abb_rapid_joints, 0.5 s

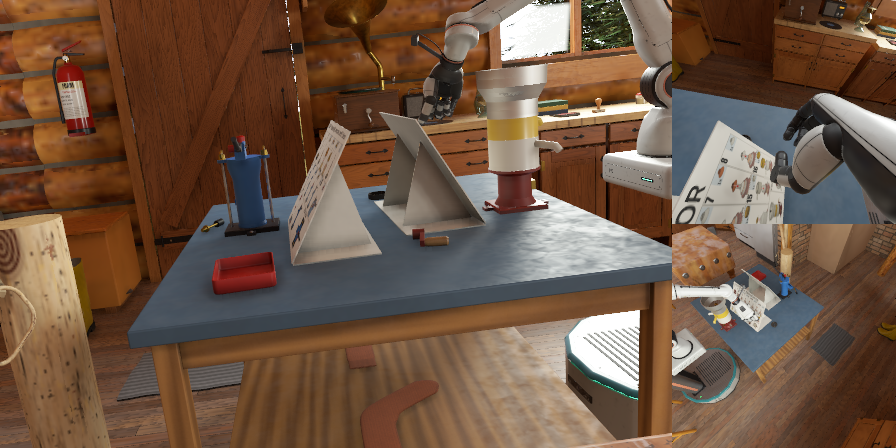R joints 15 14 102 -55 56 105, 652 -258 944, 42 3 -91, -21 -97 -13, 12, tips 25 43 155, 25 91 157, 9 62 105, -14 57 94, -30 56 85. Torso joints 413. Base. Camera 1054 1456 1097, -7 -97 -23, -99 10 -11
MoveAbsJ [15.1,14.2,102.0,-55.2,56.3,105.1], vmax, fine, tool0;
g_MoveTo 11.9;
Set_thumb [24.6,42.9,154.6];
Set_index [24.5,90.7,156.7];
Set_middle [8.6,61.6,105.5];
Set_ring [-13.9,56.9,93.7];
Set_little [-30.3,55.6,84.8];
Set_torso [413.1];
Set_base [0.0,0.0,0.0];

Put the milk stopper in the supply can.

Set_thumb [24.5,43.7,154.2];
Set_index [24.3,90.6,156.6];
Set_middle [8.5,61.8,105.8];
Set_ring [-13.9,56.9,93.8];
Set_little [-30.0,55.6,84.9];
Set_base [-10.4,-36.6,2.1];
